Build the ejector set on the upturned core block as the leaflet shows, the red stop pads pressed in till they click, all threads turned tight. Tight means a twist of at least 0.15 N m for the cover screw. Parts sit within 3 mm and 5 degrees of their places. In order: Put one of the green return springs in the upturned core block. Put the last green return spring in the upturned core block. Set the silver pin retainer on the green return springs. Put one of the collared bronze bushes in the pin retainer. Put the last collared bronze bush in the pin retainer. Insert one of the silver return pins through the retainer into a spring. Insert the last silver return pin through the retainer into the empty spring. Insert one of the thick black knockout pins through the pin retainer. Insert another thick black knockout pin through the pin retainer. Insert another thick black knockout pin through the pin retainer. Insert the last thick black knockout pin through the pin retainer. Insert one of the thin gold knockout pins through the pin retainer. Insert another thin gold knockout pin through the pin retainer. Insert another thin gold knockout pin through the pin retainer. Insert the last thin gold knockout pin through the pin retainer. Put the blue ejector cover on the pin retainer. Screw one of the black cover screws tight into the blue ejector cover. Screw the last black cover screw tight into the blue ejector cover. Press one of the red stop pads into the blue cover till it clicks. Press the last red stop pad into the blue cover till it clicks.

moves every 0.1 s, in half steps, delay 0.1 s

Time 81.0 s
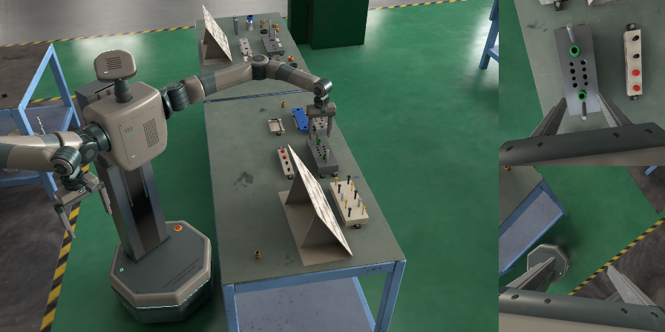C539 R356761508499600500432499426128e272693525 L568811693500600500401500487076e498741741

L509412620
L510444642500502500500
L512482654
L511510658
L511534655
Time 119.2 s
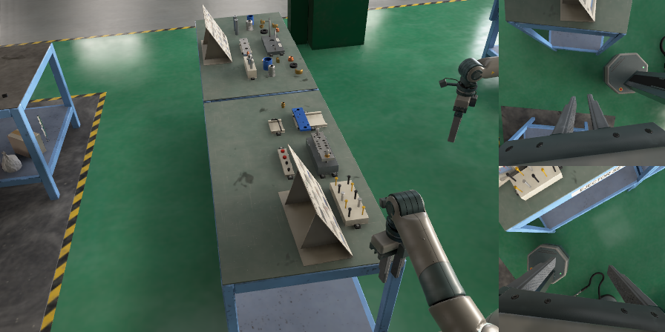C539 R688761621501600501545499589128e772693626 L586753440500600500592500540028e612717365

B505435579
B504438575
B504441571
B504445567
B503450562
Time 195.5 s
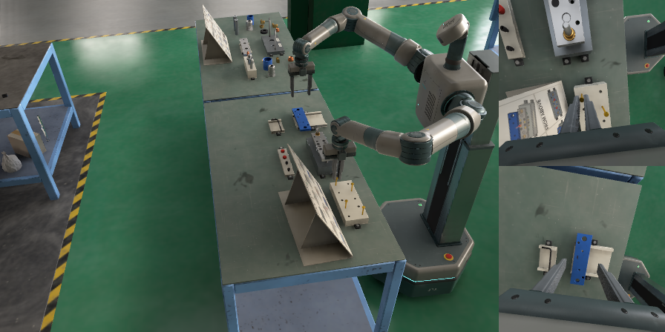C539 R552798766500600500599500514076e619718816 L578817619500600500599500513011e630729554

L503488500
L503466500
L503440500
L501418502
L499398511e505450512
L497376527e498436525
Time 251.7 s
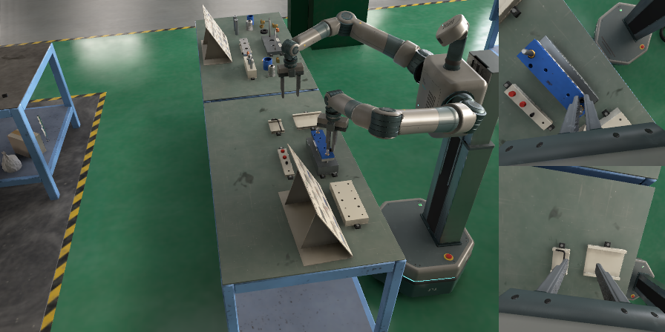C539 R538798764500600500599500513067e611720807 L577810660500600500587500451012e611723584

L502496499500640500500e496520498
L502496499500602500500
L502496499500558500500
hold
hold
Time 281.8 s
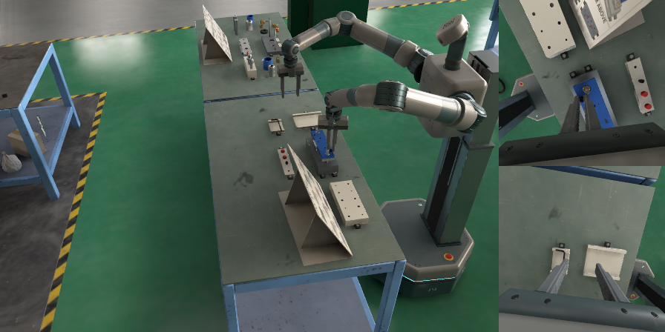C539 R538798764500600500599500513067e611720807 L577810660500600500401500517011e615702594

L502500499501642502500e489542475
L502498499501646502500
L502498499500646500500
L502498499500646500500
L502498499500646500500e493538483
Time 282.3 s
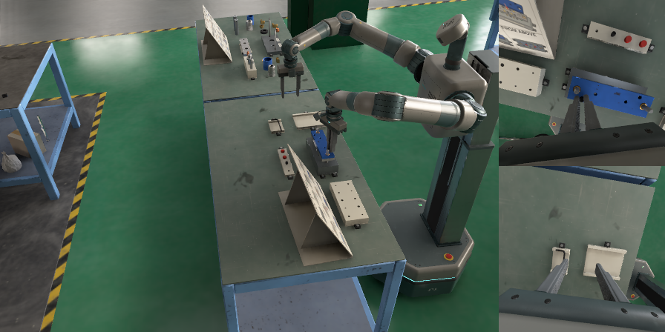C539 R538798764500600500599500513067e611720807 L577810660500600500457500590010e613710589

L502498499500646500500
L502498499500646500500
L502498499500646500500e494534487
L502498499502646499500
L502498499502646499500
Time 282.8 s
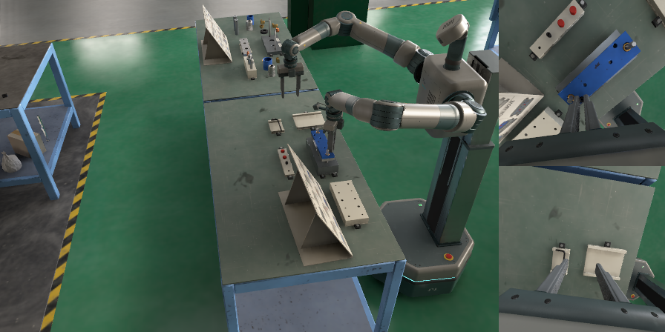C539 R538798764500600500599500513067e611720807 L577810660500600500554500584010e612717586

L502498499500646500500e495530491
L502498499501648502500
L503498500501648502500
L503498500500646500500e495526494
L503498500500646500500
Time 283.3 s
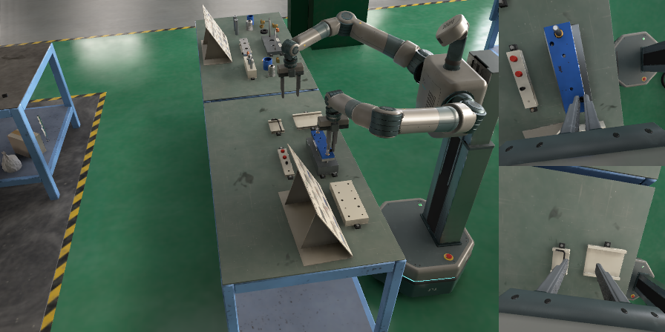C539 R538798764500600500599500513067e611720807 L577810660500600500600500499010e611723584

L503498500500646500500
L503498500500648500500e496520498
L502498499500500500500
hold
hold
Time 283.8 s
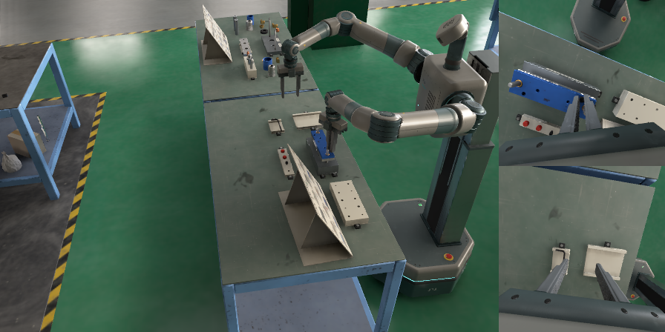C539 R538798764500600500599500513067e611720807 L577810660500600500560500420012e610726583

hold
hold
L503498500500498500510
L503498500500506500505
L504498499500510500500
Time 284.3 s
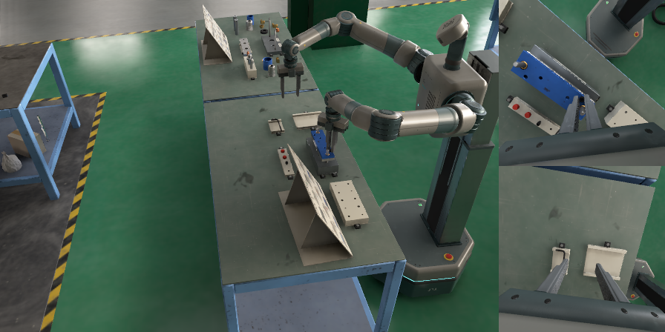C539 R538798764500600500599500513067e611720807 L577810660500600500582500442021e610725584

L503498497501510502500
L503496497
L503484497
L502470499
L502458499
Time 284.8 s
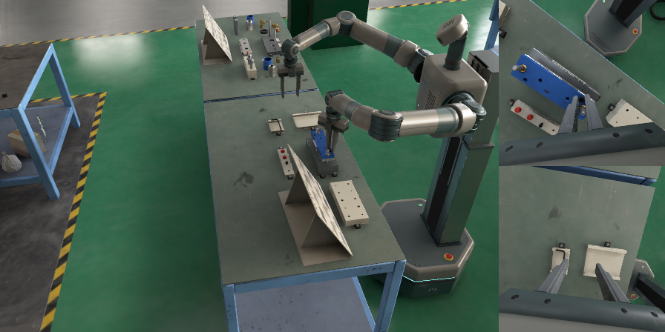C539 R538798764500600500599500513067e611720807 L577809660499600500579501438016e611725583

L502456499
L503466497
hold
hold
hold
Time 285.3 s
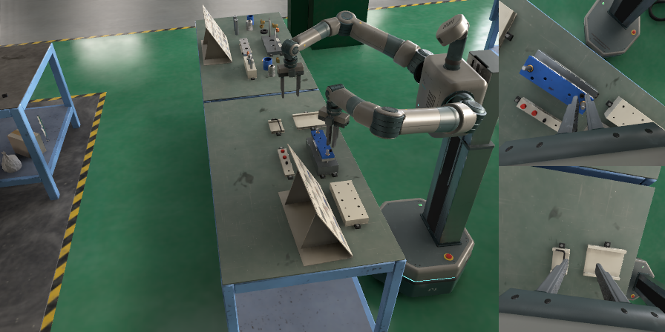C539 R538798764500600500599500513067e611720807 L577802660499600500579501438016e612721583

hold
L480490501500486500512
L453482504500472500500
L414476508500450500500
L383474512500434500500
L359482512500422500500
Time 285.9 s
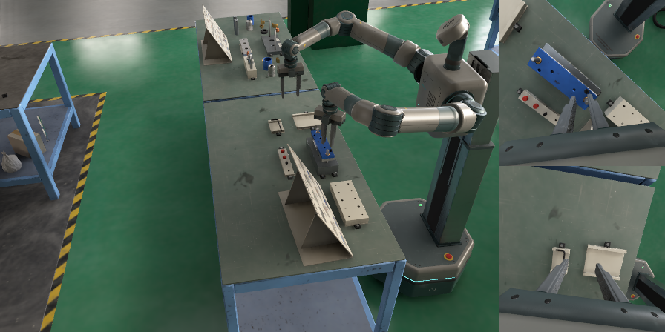C539 R538798764500600500599500513067e611720807 L571800661500600500586500448028e610721586

L349494513500414500500
L349522513498412501500e457534618
L356548512498410501500
L376580510498412504500
L402602506498416504500
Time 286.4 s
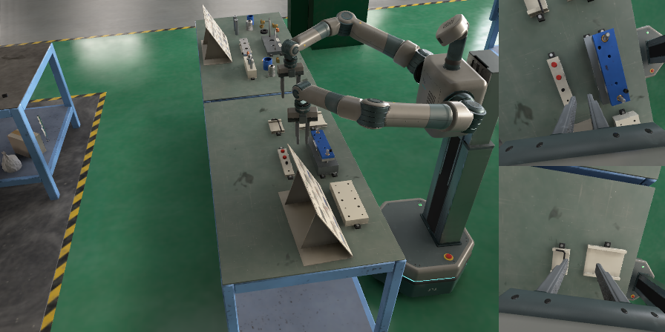C539 R538798764500600500599500513067e611720807 L542801664502600500600498503028e603725605

L433614503498424504500
L460610500498434504500
L480596499500448503500
L493578498500460503500
L499556498500476503500
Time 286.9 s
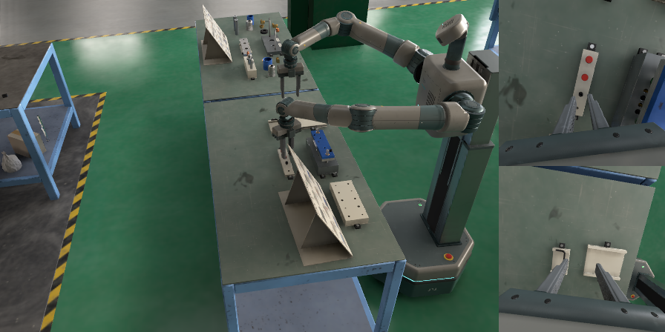C539 R538798764500600500599500513067e611720807 L528822665502600500585499552028e599740619

L502538499
L502520499
hold
hold
hold
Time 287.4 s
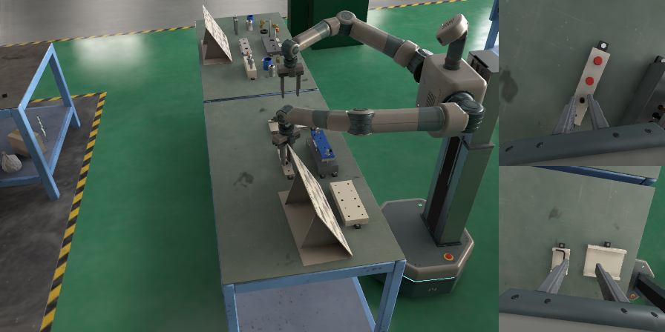C539 R538798764500600500599500513067e611720807 L527830665501600500580500561028e598745620

hold
L503498497500500500472
hold
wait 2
L504486499501496502500
L504468499501492502500
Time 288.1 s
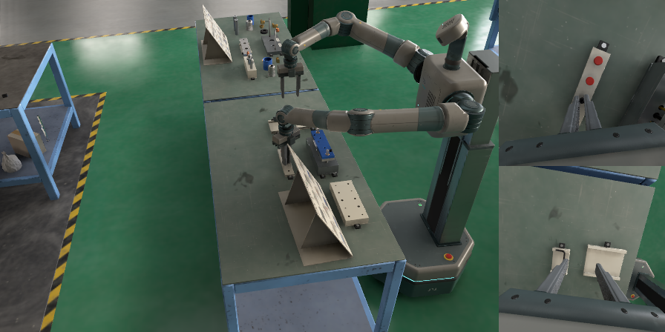C539 R538798764500600500599500513067e611720807 L527830665501600499580500561012e598745621

L504444499501474502500
L507424499500448500500
L511410504500422500500
L516402510500404500500
L526400517500396500500
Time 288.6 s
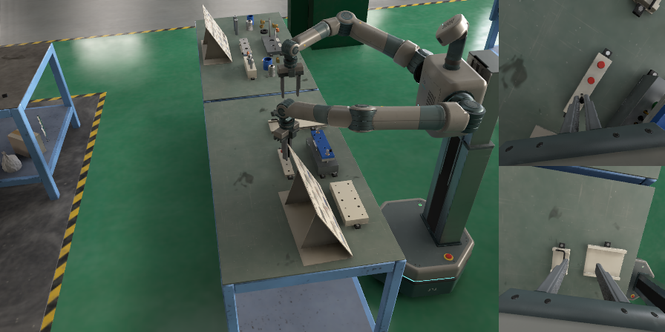C539 R538798764500600500599500513067e611720807 L527820665500600500563500578012e599739619

L534404524500394500500e511430509
L545410530500392500500
L555420539500392500500
L565436547500390497500
L574450555502390499500
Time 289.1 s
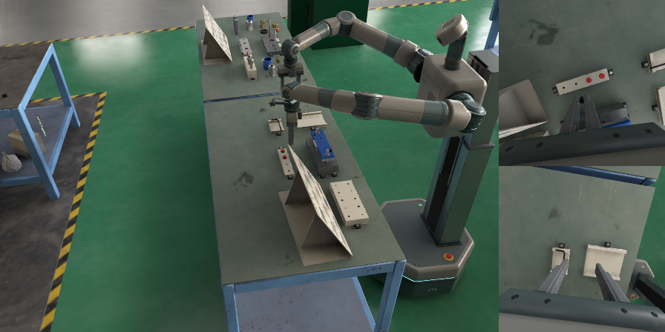C539 R538798764500600500599500513067e611720807 L534802670499600500495500600012e602723618

L578468559502390499500
L582482561500392500500
L584496562502392499500e515450529
L582508561502394499500e515454535
L576520556502400499500e512466538
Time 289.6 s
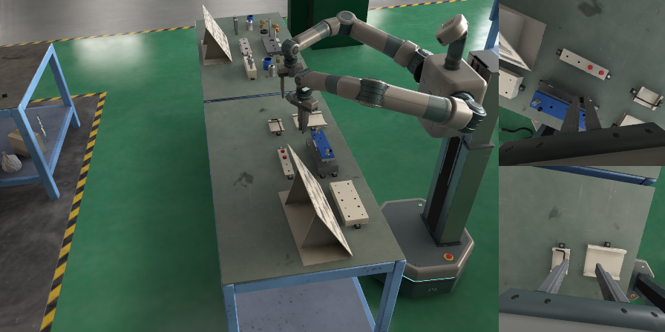C539 R538798764500600500599500513067e611720807 L549795682499600500428500570012e605711620

L565528547500410497500
L553532536500422497500
L538534525500436500500
L524530516500454500500
L514526507
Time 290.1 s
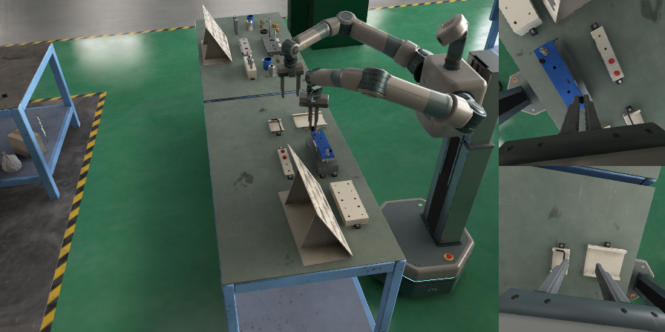C539 R538798764500600500599500513067e611720807 L561801692500600500401500516012e608705626

L507520502
L504512499
hold
hold
hold
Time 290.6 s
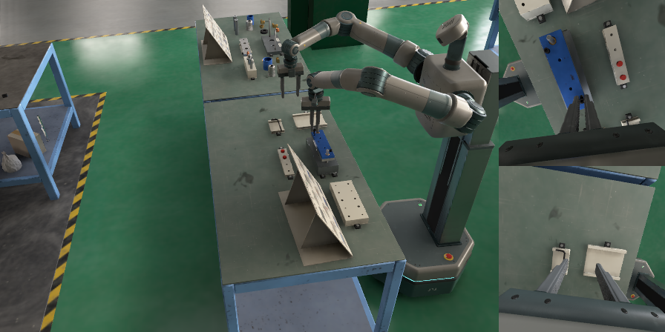C539 R538798764500600500599500513067e611720807 L562805693501600500400501505012e607705628

hold
L503502497
L503506497
L503510497
L503512497
L503512497
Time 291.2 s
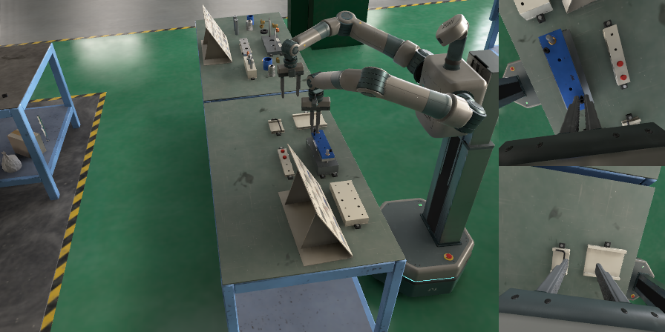C539 R538798764500600500599500513067e611720807 L562806693500600500400500505012e607706628

L503512497
L503512497
L503512497
L502512499
L502510499
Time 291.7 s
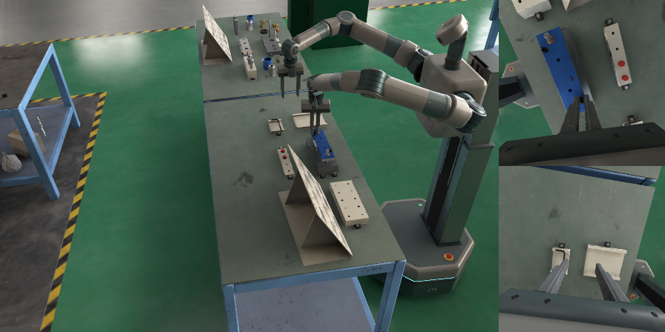C539 R538798764500600500599500513067e611720807 L562809693500600500400500505012e607707628

L502506499
L502498499500500500500
L502498499500500500500
hold
hold
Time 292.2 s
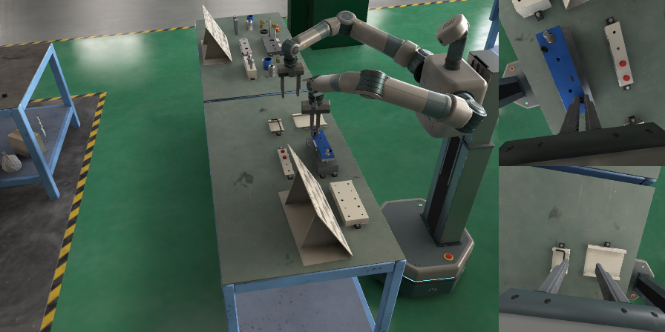C539 R538798764500600500599500513067e611720807 L562810693501600500400501505012e606708628

hold
hold
L502498499501544502500
L502498499501590502500
L502498499501626502500
L502498499501640502500
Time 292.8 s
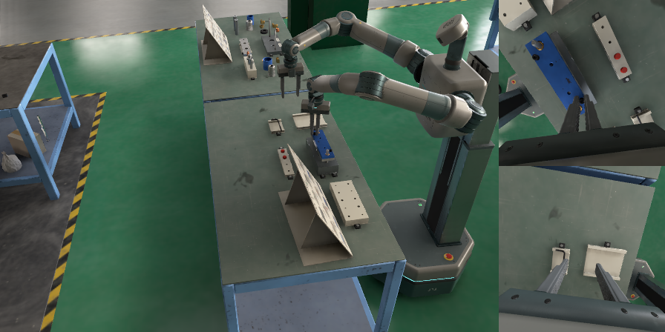C539 R538798764500600500599500513067e611720807 L562810693501600500405501532012e606709627

L502498499501644502500
L502498499501646502500
L503498497503646500500
L503498497502646499500
L503498497502646499500e489538488
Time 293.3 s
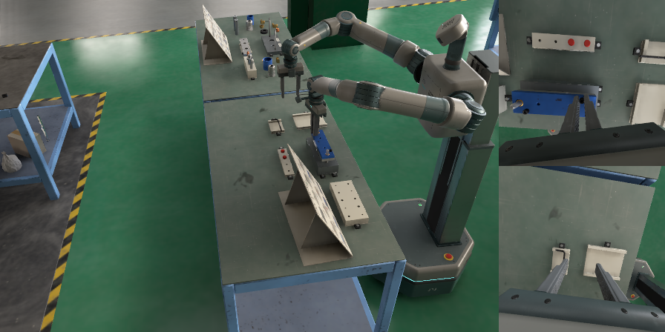C539 R538798764500600500599500513067e611720807 L562810693500600500475500597012e603717622

L503498497500646500500
L503498497500646500500
L502498496500646500500
L503498495500646500500
L503498495500646500500
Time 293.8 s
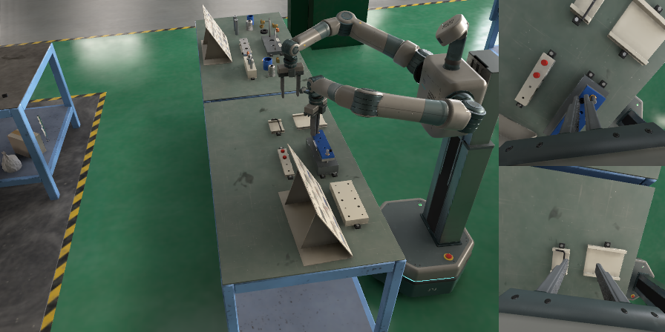C539 R538798764500600500599500513067e611720807 L562810694500600500569500572012e601723620

L502498493500646500500e493528498
L502496493500646500500
L500496494500646500500
L500496494500646500500
L500496494500646500500
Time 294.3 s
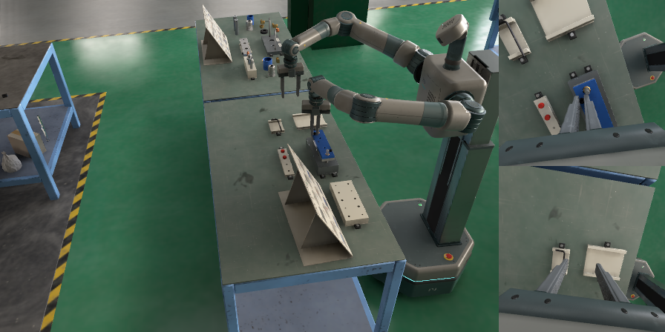C539 R538798764500600500599500513067e611720807 L563810694500600501598500479012e600728618

L499496493500646500500
L499496493498646501500e497516503
L499496493500638503500
L498496494500602503500
hold
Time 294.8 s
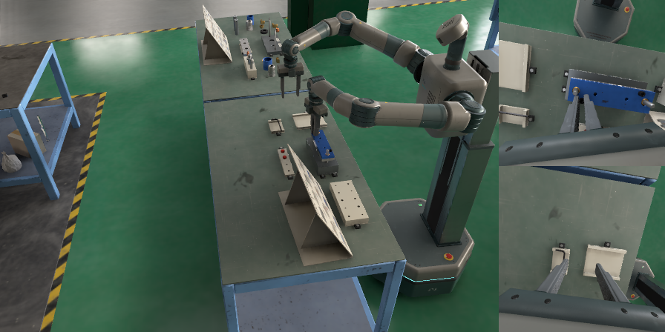C539 R538798764500600500599500513067e611720807 L563810693501600501536500407012e600733617

hold
hold
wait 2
L503498497500500500500
hold
hold
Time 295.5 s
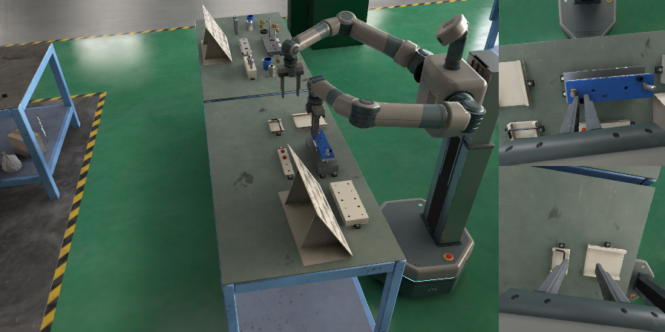C539 R538798764500600500599500513067e611720807 L563810693501600501519500402012e600733617

hold
hold
hold
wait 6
L500498497498456501540e502484509
L499496496498414501540
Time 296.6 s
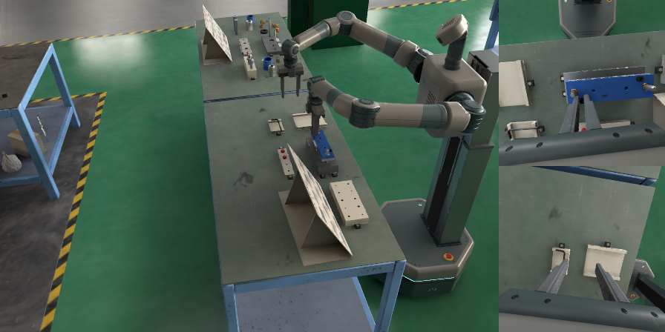C539 R538798764500600500599500513067e611720807 L563810693501600501520500402016e600733617

L497496497498378501540
L499496498498362501524
L502498499500356500500e504480510
L503498497500354500500
L503496497501354502500
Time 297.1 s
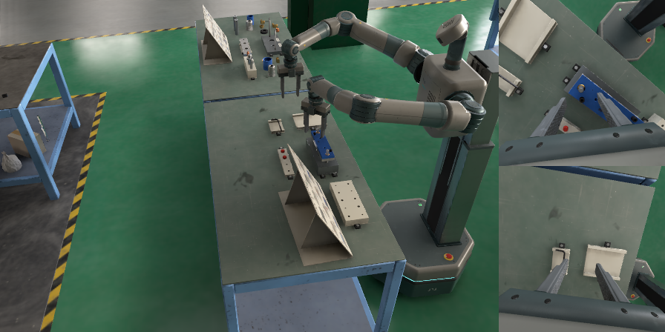C539 R538798764500600500599500513067e611720807 L562810693500600500587500450076e600729618

L503496497500354500500
L502498499500354500500
L502498499500354500500e505476514
L502498499500354500500
L504498499500354500500
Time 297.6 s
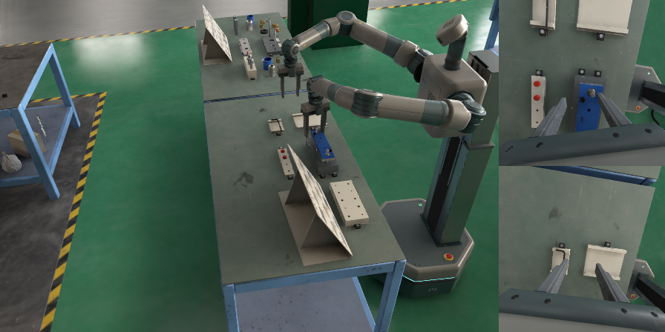C539 R538798764500600500599500513067e611720807 L562810693500600500588500547076e601724619

L503496497500354500500
L503498497500354500500
L502498499498354501500e508470522
L502498499498354501500
L503498497498354501500
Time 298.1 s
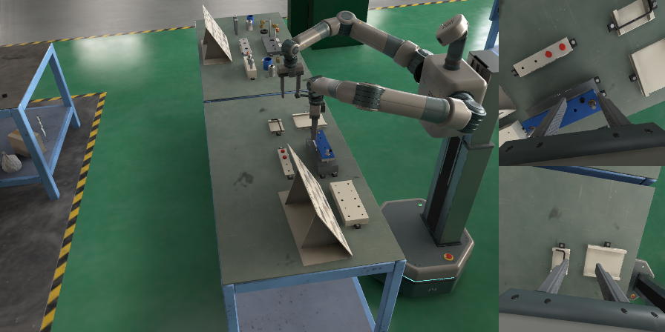C539 R538798764500600500599500513067e611720807 L562810693501600500506500600076e603718622

L503496497500354500500
L503498497500354500500
L503496497500354500500
L503498497500354500500e515464535
L502496499500358500500
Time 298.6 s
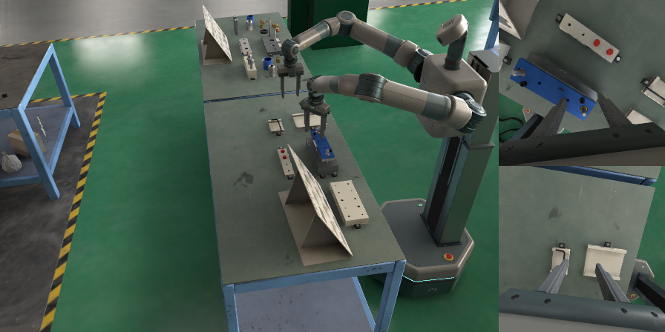C539 R538798764500600500599500513067e611720807 L562810693500600500419500558076e605710626

L502498499500394500500
L502498499500438500500
hold
hold
hold
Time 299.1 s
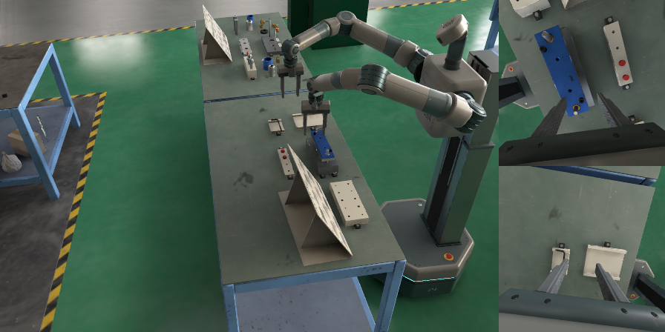C539 R538798764500600500599500513067e611720807 L562810693500600500400500505076e608705631

hold
L504496499498500501460
L504496499500500500460
L504496499500500500460
L504498499500508500460
L503498497500546500466
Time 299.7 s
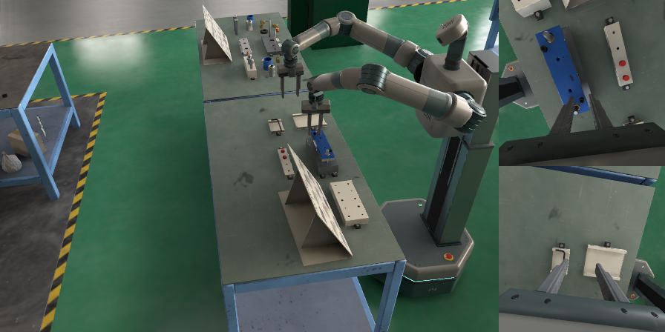C539 R538798764500600500599500513067e611720807 L562809693500600500400500505034e608704631

L503498497501590502500
L503498497500624500500
L503498497500638500500
L503498497500644500500
L503498497502646499500
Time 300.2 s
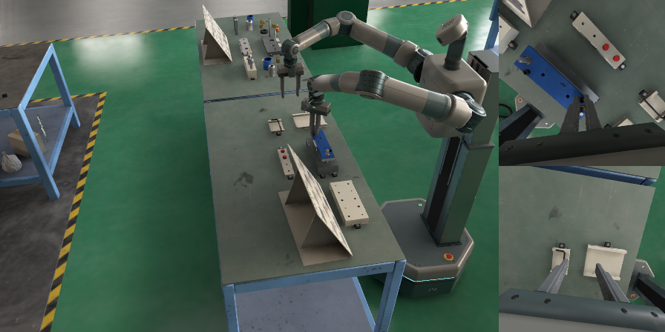C539 R538798764500600500599500513067e611720807 L562809693500600500419500558012e606709627

L503498497502646499500
L503498497502646499500
L503498497502646499500
L503498497500646500500e489536488
L503498497500646500500
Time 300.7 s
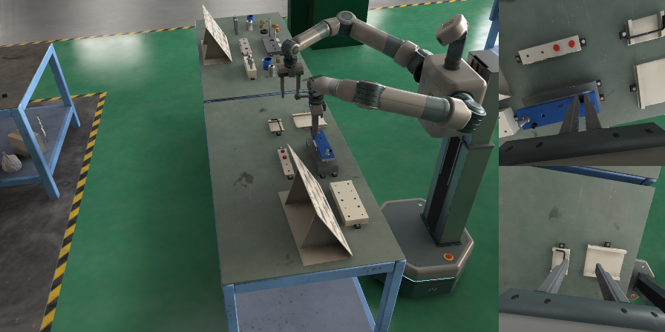C539 R538798764500600500599500513067e611720807 L562810693500600500506500600012e603717622

L503498497500646500500
L503498497502646499500
L503498497502646499500
L503498497500646500500
L503498497500646500500e495526497
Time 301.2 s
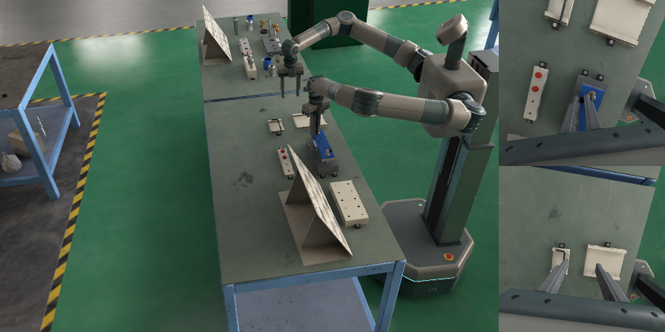C539 R538798764500600500599500513067e611720807 L562810693500600500588500548012e601723620

L502498496500646500500
L502498496500646500500
L502496496500646500500
L502496496500646500500
L502496496500646500500
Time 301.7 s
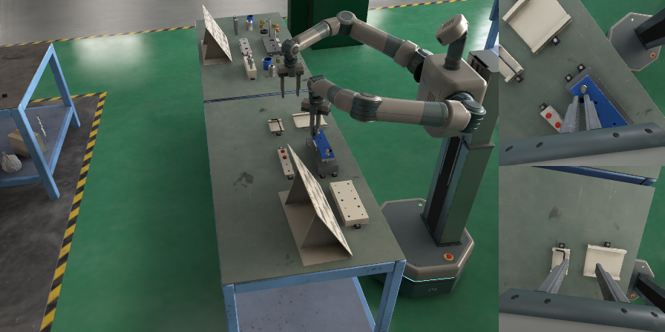C539 R538798764500600500599500513067e611720807 L563810693500600500587500451012e600728618

L502496496500640500500
L502496496500602500500
L502496496500558500500
hold
hold
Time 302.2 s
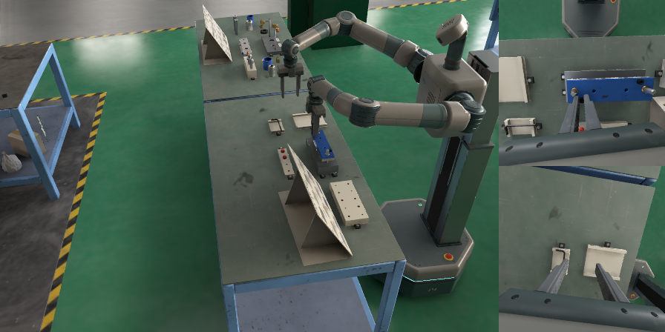C539 R538798764500600500599500513067e611720807 L563810693500600500522500403012e600732617

hold
hold
L502496496500454500540e501490507
L502496496500408500540
L502496499500372500540
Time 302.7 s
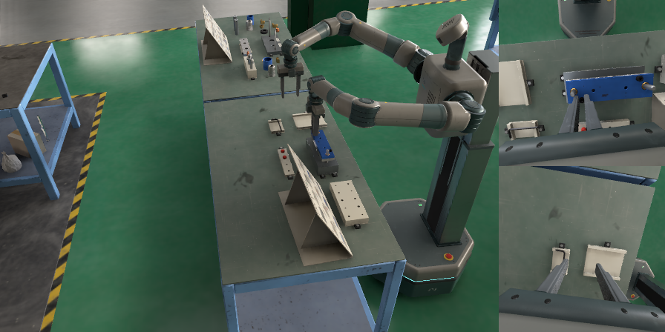C539 R538798764500600500599500513067e611720807 L563810693500600500523500403026e600732617

L503498500500360500524
L503498500500356500500
L503498500500354500500e504480510
L502498499500354500500
L503498497500354500500
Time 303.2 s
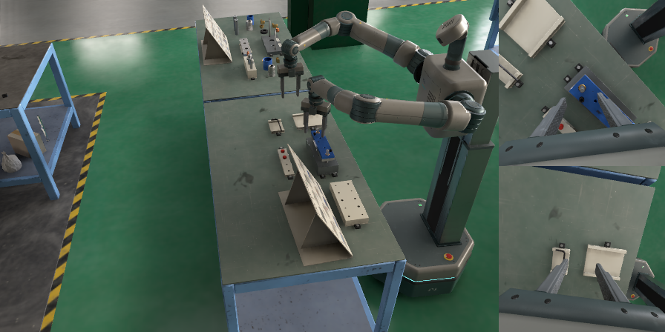C539 R538798764500600500599500513067e611720807 L562810693500600500592500461076e600728618

L503498497500354500500
L504498499500352500500
L503498497498352501500e506472516
L503498500500354500500
L502496499500354500500
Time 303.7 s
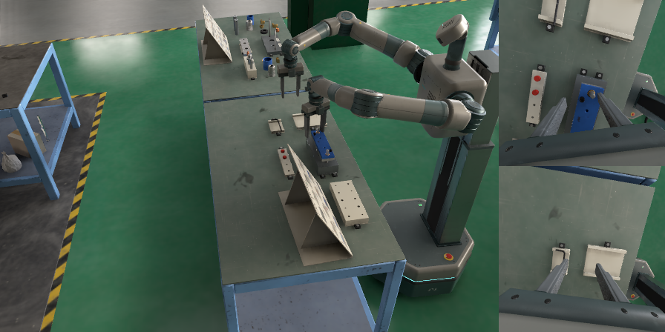C539 R538798764500600500599500513067e611720807 L563810693501600500582500558076e602723619

L502498499500354500500
L502498496498354501500
L503498497498354501500e510468521
L503498497500354500500
L503496500500354500500
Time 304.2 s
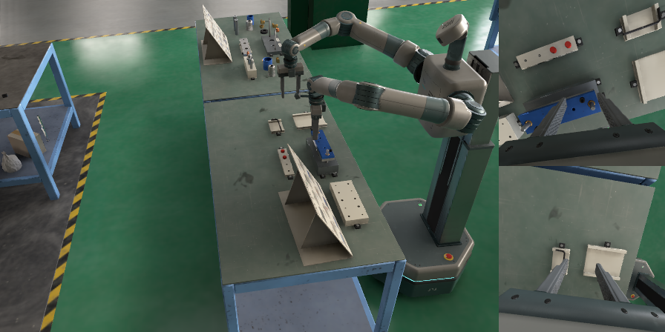C539 R538798764500600500599500513067e611720807 L562810693500600500494500600076e603716622

L503498500500354500500
L502496499500354500500
L503498497500354500500e513464533
L503496497500360500500
L503498497498398501500
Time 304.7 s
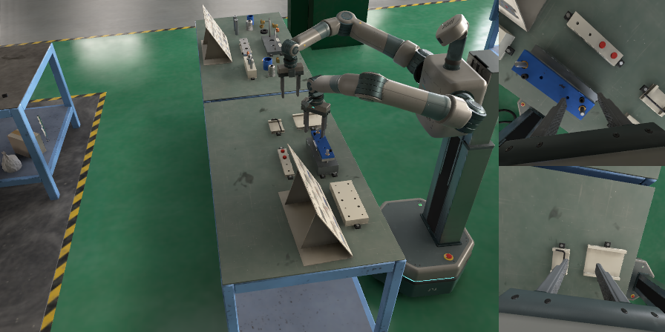C539 R538798764500600500599500513067e611720807 L562810693500600500412500548076e606709627

L503498497498442501500
hold
hold
hold
hold
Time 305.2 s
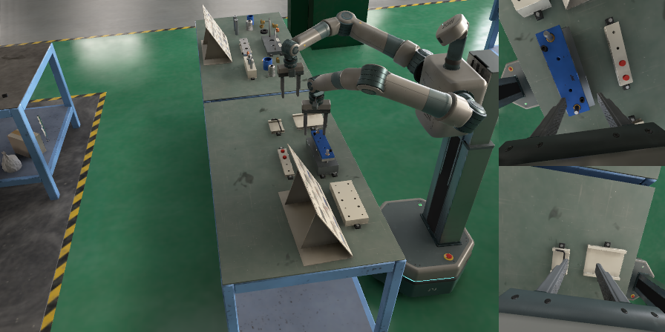C539 R538798764500600500599500513067e611720807 L563810693500600500400500505076e608705631

L502498499500500500460
L502498499500500500460
L500498497500500500460
L502498496500500500460
L503498497500500500465
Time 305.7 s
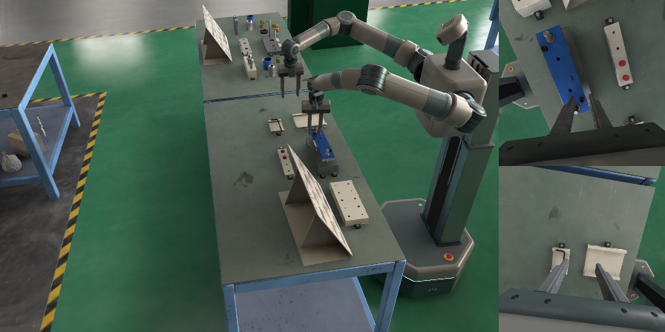C539 R538798764500600500599500513067e611720807 L562810693500600500400500505020e608705631

hold
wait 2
L503498497500524500500
L503498497502568499500
L503498497502608499500
L503498497502632499500
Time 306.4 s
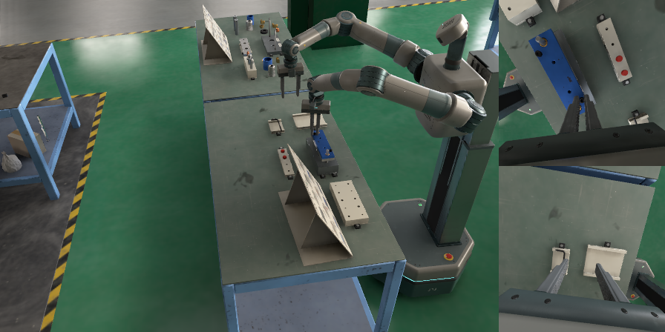C539 R538798764500600500599500513067e611720807 L562810693500600500403500524012e607706630

L503498497500642500500
L503498497500644500500
L503498497500646500500
L503498497502646499500
L503498497502646499500
